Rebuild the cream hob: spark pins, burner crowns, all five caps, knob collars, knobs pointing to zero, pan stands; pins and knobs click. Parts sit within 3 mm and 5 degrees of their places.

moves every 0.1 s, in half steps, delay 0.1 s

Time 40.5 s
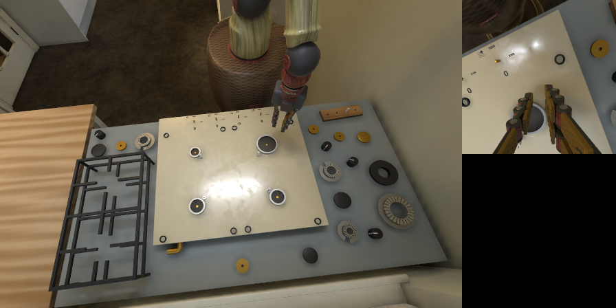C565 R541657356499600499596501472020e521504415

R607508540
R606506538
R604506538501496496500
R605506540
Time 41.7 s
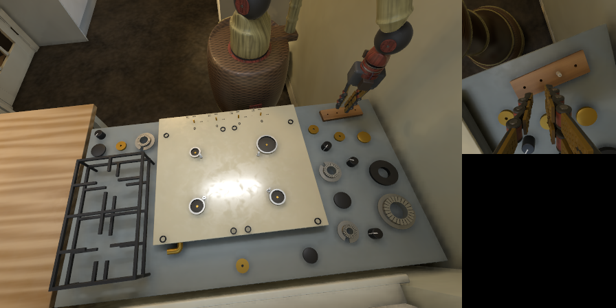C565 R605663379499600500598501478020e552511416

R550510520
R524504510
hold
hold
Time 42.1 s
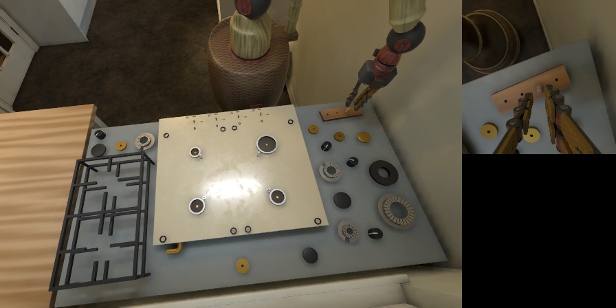C565 R615665383499600500598501478020e559514416

hold
hold
hold
hold
R496498501
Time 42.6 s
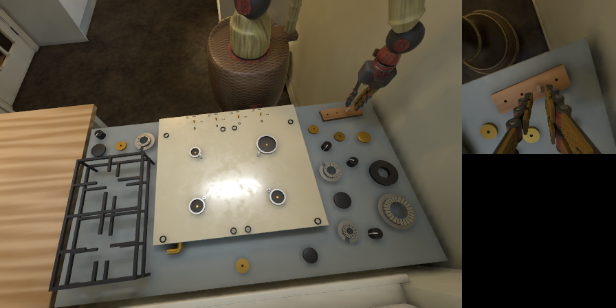C565 R615665383500600500598500478020e559514416

hold
hold
hold
R496506501
R496518501
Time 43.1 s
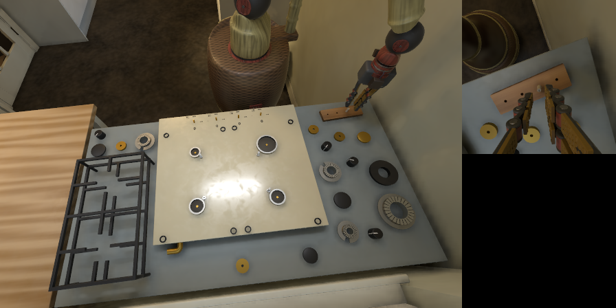C565 R614666382500600500598500478020e559514416

R496528501
R498530502500500500479
R498526502
R498518502
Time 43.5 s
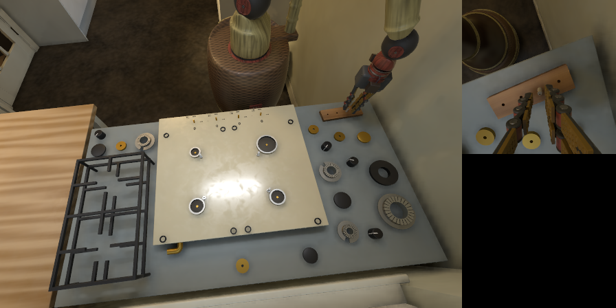C565 R614671382500600500598501478020e562517414

R496508501
R496502501
hold
hold
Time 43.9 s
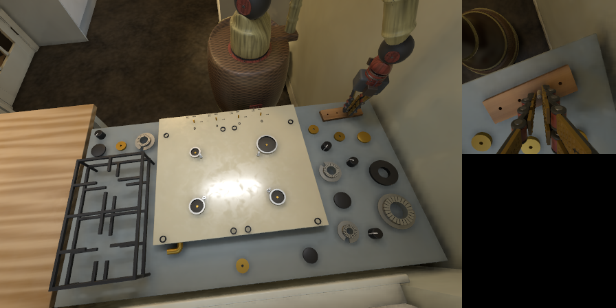C565 R614674382500600500598500478008e563519413

hold
hold
hold
R496496503
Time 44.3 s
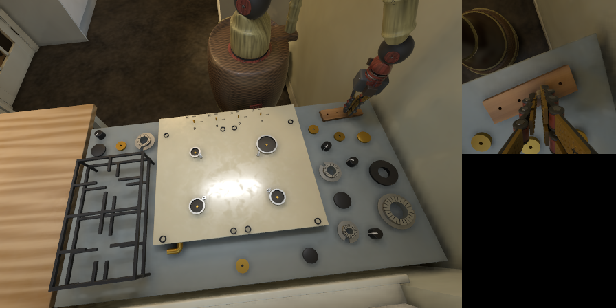C565 R614674382500600500598500478006e563519413

hold
R496496503
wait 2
R496482501
R494468499
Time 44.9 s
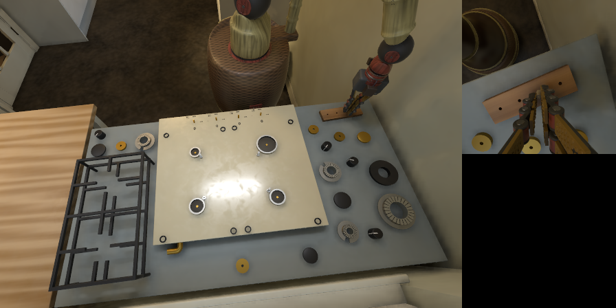C565 R614674382500600500598500478006e563519413

R475456486
R450456470
R427462454
R411472445
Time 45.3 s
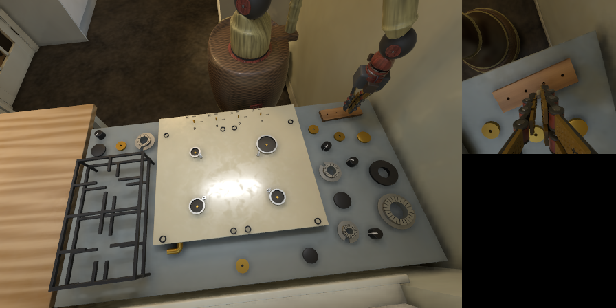C565 R609667380500600500598500478006e557514414

R404478442
R404480440
R404480440
R402480442
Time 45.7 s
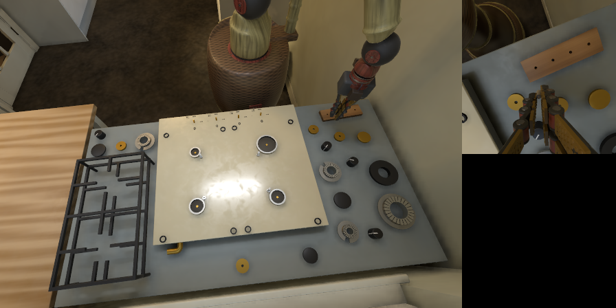C565 R591662368501600501598499478006e545510412

R402480440
R402480440498502502500
R402480440
R404480440
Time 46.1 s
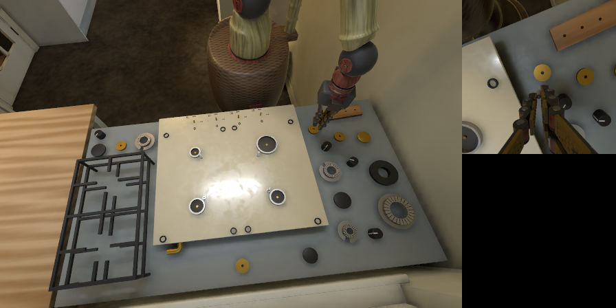C565 R572659355501600501598499478006e535508409

R404480440
R404480440
R402480440
R402480438
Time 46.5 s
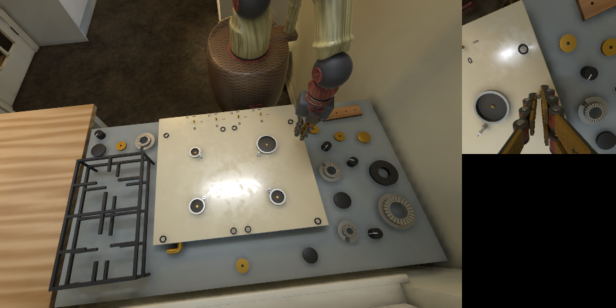C565 R552655343501600501597499477006e527507406

R402480438498502502500
R402482440
R402486438
R402490438
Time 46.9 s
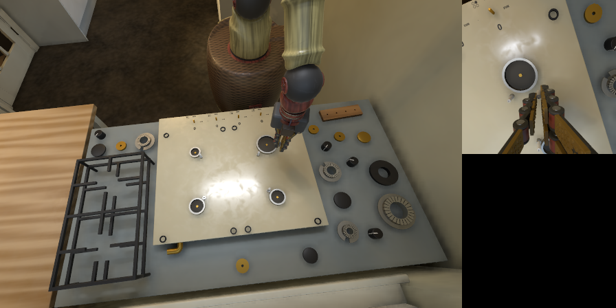C565 R533652330501600501597499477006e520507401

R402498438
R402504438
R402510440498502502500
R402512440
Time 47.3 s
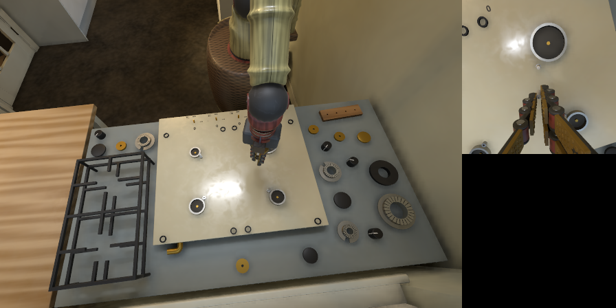C565 R516651319501600501597499477006e513510393

R402512440
R402512438
R404512438
R406512441
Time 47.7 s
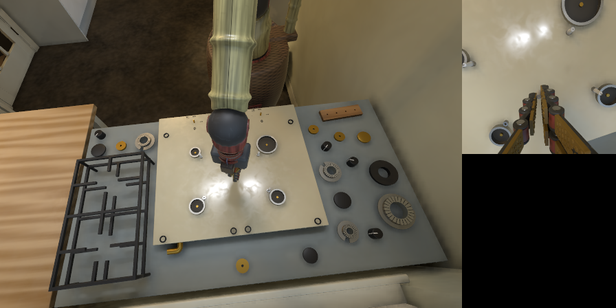C565 R493654305501600501597499476006e504516383

R409510443
R416512448
R438518462
R466520478
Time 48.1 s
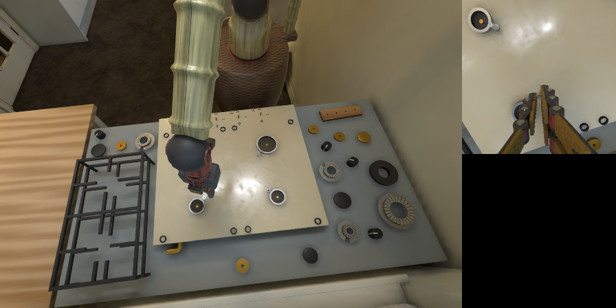C565 R475657293501600501597499476006e495524374

R488512492
hold
hold
hold
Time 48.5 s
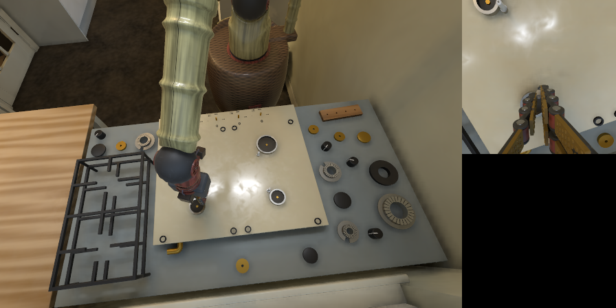C565 R470660290500600500597500476006e492527371

R500498502
hold
R502498502
R504496501
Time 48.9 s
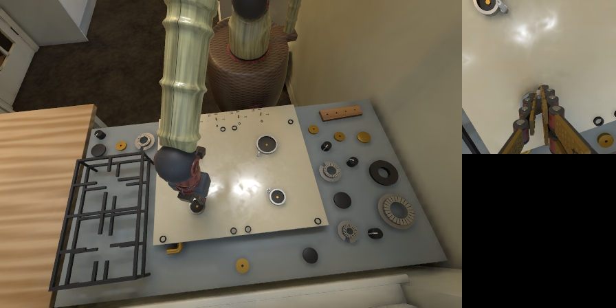C565 R470660290500600500597500476006e492527371

hold
hold
hold
R505502503
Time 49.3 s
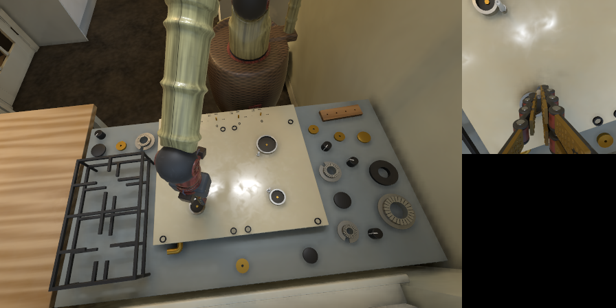C565 R470660290500600500597500476006e492527370

R505508503
R505510503
R502504502
R502502502
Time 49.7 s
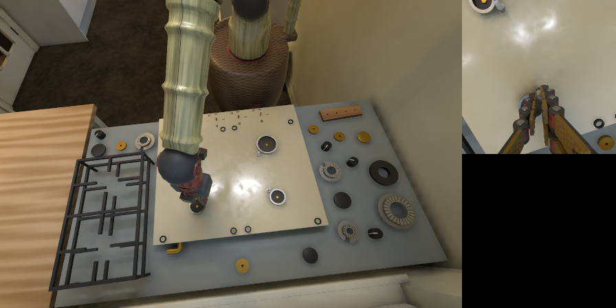C565 R471662290500600500597500476006e492528370

R502504502
R503508504
R501510504
R501514504
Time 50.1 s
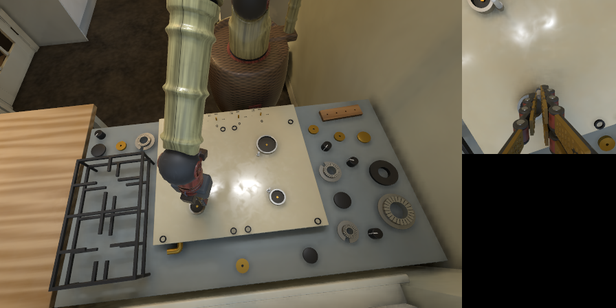C565 R471663290500600500597500476006e492529369

R503516504
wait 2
R501504504
R501502504
R501498504
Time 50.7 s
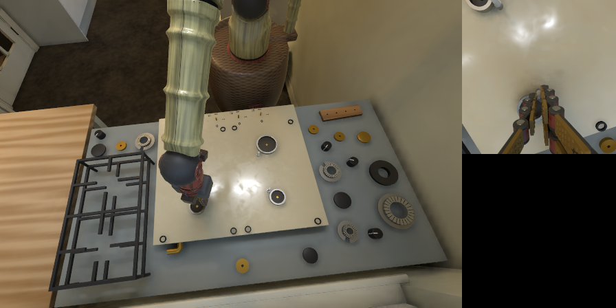C565 R471664289500600500597500476006e492530369

R501494504
hold
hold
R503494504500502500514
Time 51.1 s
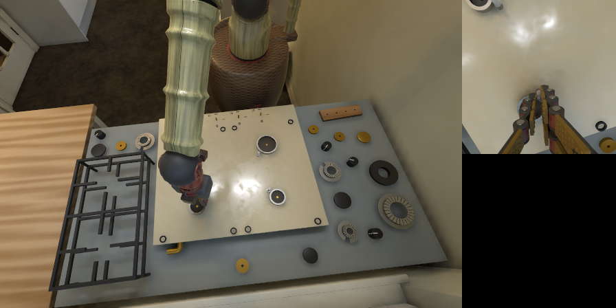C565 R471664289500600500597500476006e492529369

hold
R503494504500500500500
hold
hold
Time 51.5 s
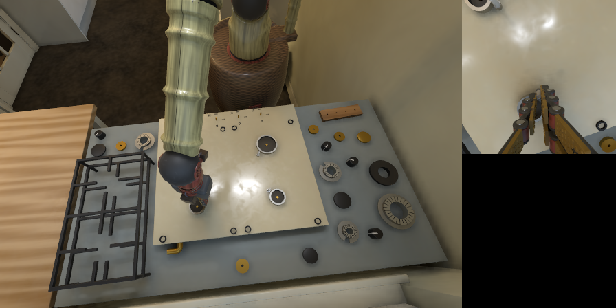C565 R471664290500600500597500475008e492529369

hold
hold
hold
R500496502
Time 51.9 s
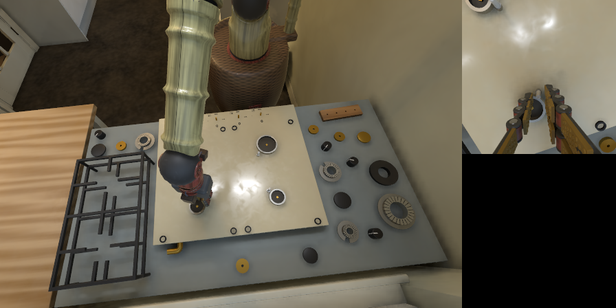C565 R471664290500600500597500475020e492529369

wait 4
R503496504
hold
hold
hold
R500478502
R507460503500500500540
R528446507500498500540
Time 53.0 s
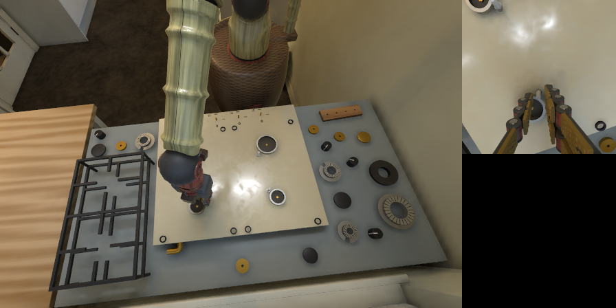C565 R471663290500600500597500475020e492529370

R558448516500496500540
R587460523500494500540
R604476526500490500540
R613490529500488500539
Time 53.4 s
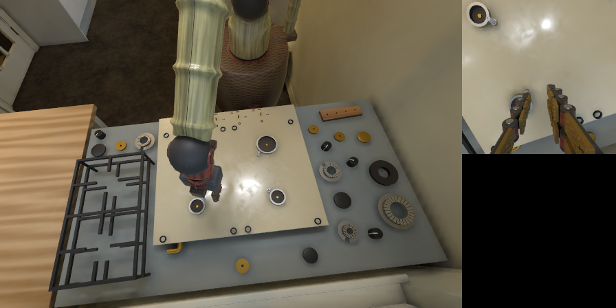C565 R481653292500600500597500478032e498522375

R613496529500486500500
R613496529500486500500
R613496531502486498500
R613496529502486498500
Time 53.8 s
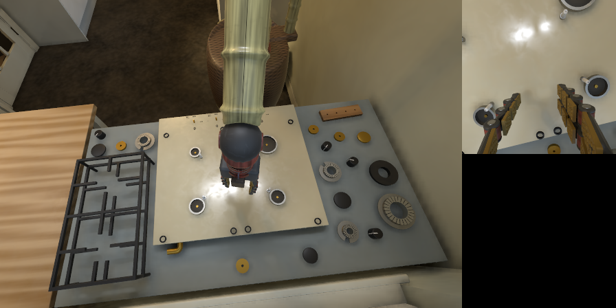C565 R501652297499600499599501486063e509518380

R611498529500486498500
R610498527500486498500
R611498529500486498500
R611500529502486498500
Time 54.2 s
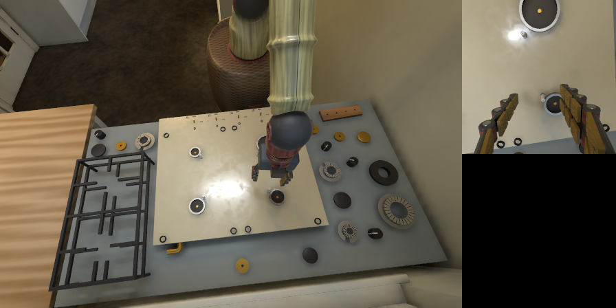C565 R527652303499600499600501497071e519515383

R611500529500486498500
R611500529500484498500
R611500529500484498500
R608502527502486498500
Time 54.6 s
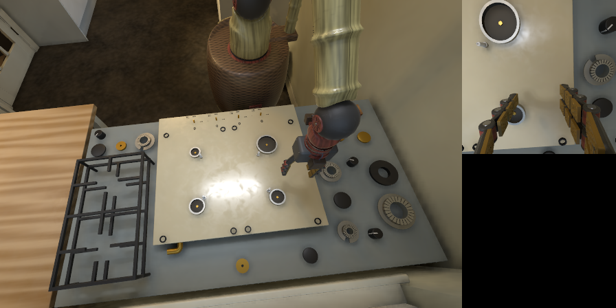C565 R550653309499600499600501507071e529515386

R608504527502488498500
R604504526500488498500
R598502525500490498500
R575500519
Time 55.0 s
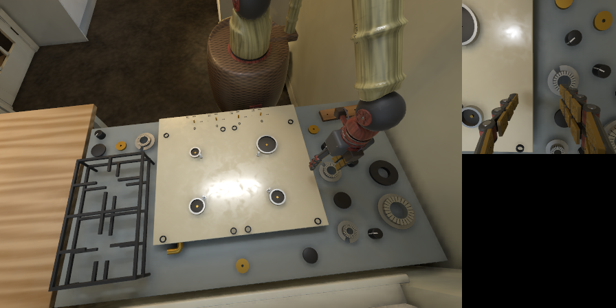C565 R573654314499600500599501516071e539517387

R551498513
R524498508500498498500
hold
hold
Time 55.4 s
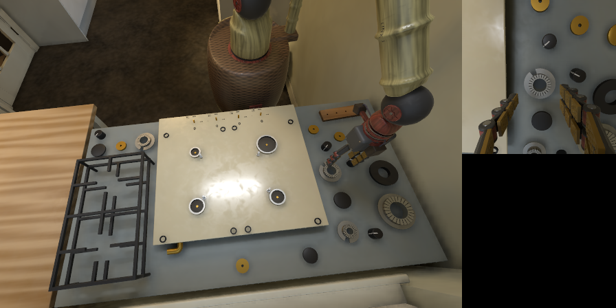C565 R585655317499600500598501519071e545518388

hold
hold
hold
R496498501
hold
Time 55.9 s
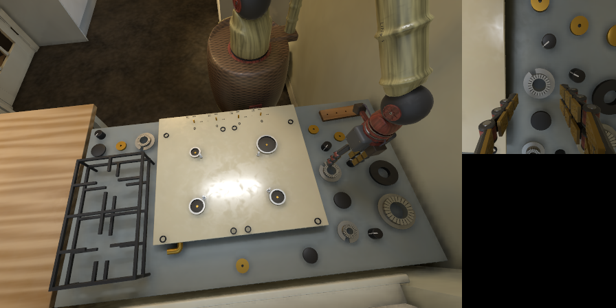C565 R585655317500600499598500520071e545518388

hold
R496496501
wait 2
R498510502
R498528502
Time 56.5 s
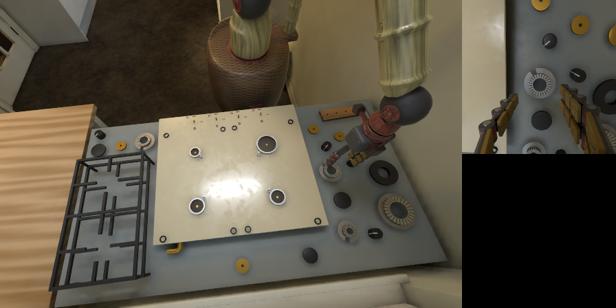C565 R585655317500600499598500520071e545518387

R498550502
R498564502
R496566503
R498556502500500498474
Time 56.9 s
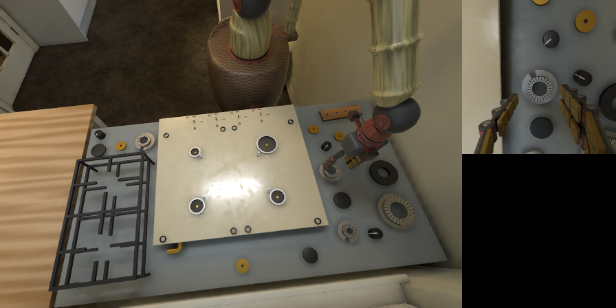C565 R585665317499600500598501520071e547523383

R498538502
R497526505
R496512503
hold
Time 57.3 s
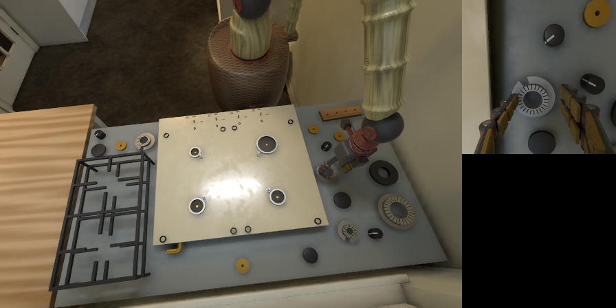C565 R585674317500600500598500520070e549528380

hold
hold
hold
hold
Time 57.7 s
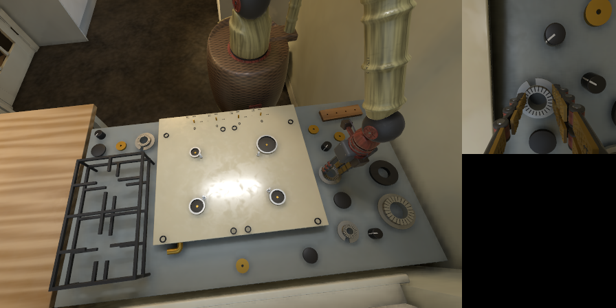C565 R585674317499600499598501519045e550528379

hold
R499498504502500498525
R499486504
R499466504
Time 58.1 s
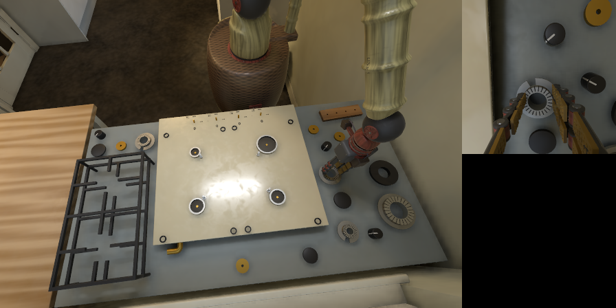C565 R585673317499600499598501519045e550528380

R497448505
R497448505
R496462503
R498480498
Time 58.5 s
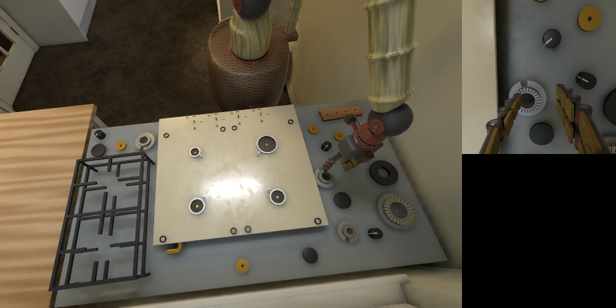C565 R585667317500600500598500519058e547523383

hold
hold
R498496502
hold
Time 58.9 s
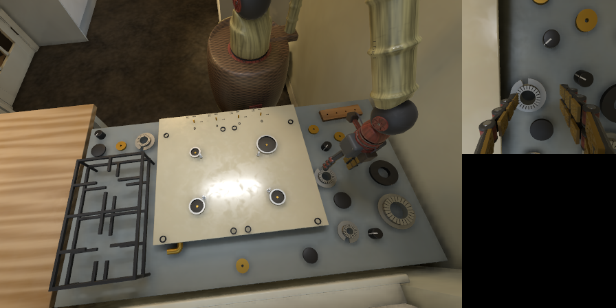C565 R585664317500600500598500519070e547523384

hold
hold
R498496502
hold
hold
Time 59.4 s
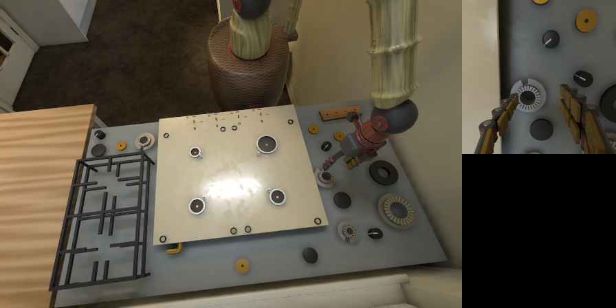C565 R585664317500600500598500519070e547523384

R491502495500482500494
R486506490500464500500
R481512487500450500500
R481512485500444500500
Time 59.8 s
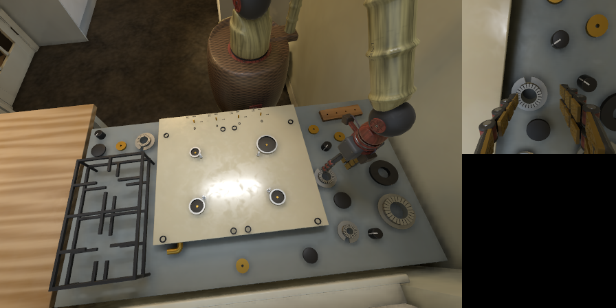C565 R584665316500600500594500535070e547523383

R481514487500440500500
R486514488500444500500
R486522492500458500500
R489528494498472498480
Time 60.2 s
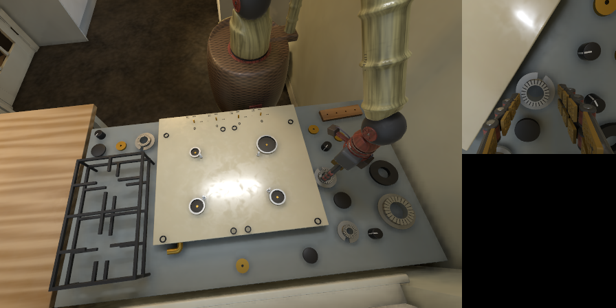C565 R581669313500600500572500569064e546526380

R491528497
R496522499498496500500
R498512502
hold
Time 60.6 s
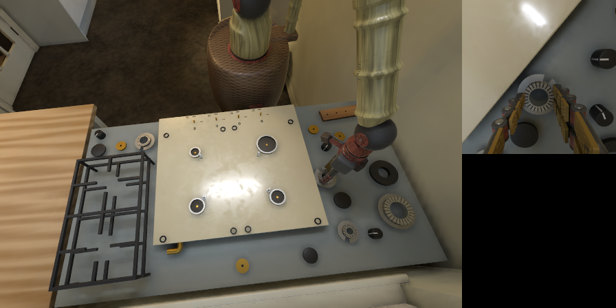C565 R580673312500600499566500575045e546528377

hold
R496498503502500500520
R496486503
R496466503
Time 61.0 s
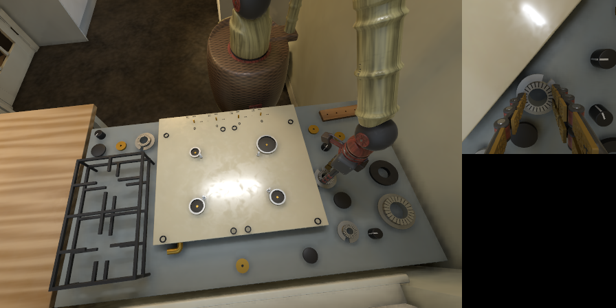C565 R580673312500600500566500575044e547529377

R497448505
R499448504
R498462502
R498482502
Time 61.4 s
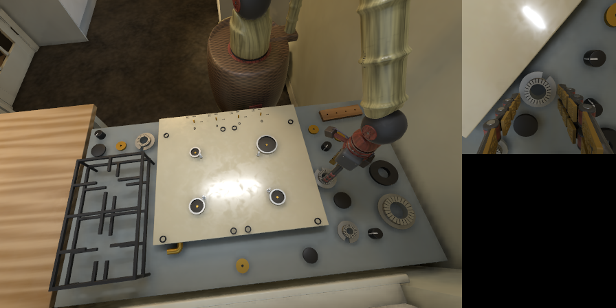C565 R579665312500600500566500575065e545524380

R498492500
hold
hold
R496510501500494500500
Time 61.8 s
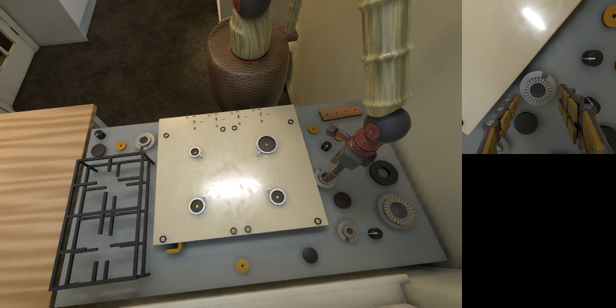C565 R580664312500600500566500575065e544523381

R496524499500490500500
R495540497500488500500
R497542496498488500480
R498538500
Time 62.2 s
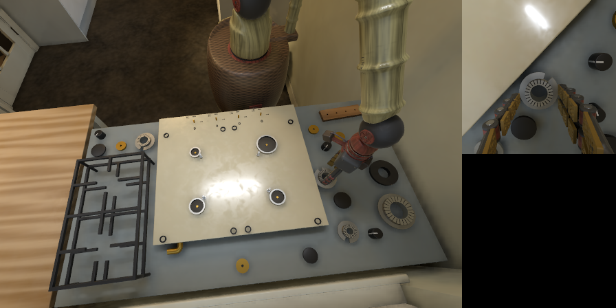C565 R579670311500600500561500580065e545526379

R498524502500496498500
R498510502
R496500503
hold
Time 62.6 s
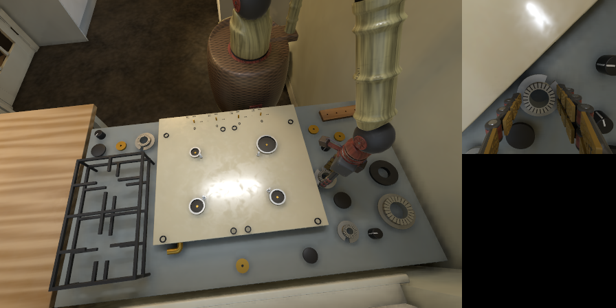C565 R579675311500600500558500581057e546530376

hold
hold
hold
R498498500498500500490
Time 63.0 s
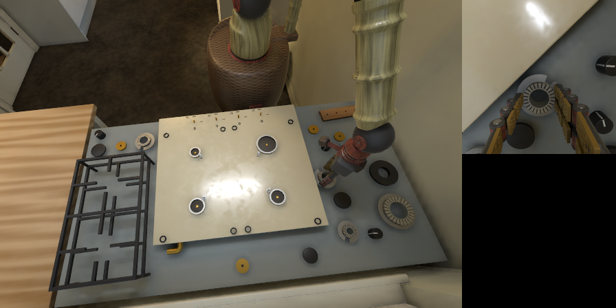C565 R579675311500600500558500581052e546530376

R500494500
R502482502
R505464503500500500500
R502436502500496500500
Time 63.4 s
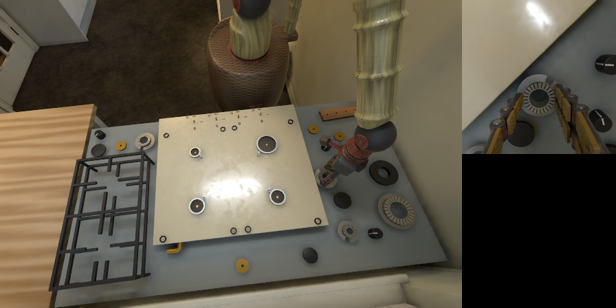C565 R580673311500600499558500581052e547529377

R494420499500490500500
R465420486500482500500
R433440475502474500500
R411460465502470500500
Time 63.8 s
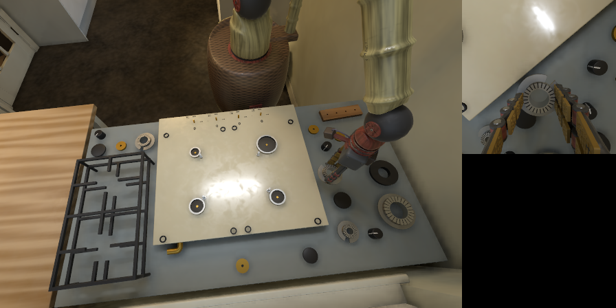C565 R576659310500600499551501586052e543522382

R402474461500470500500
R402482463498470502500
R402484465498470502500
R402484465500470502500
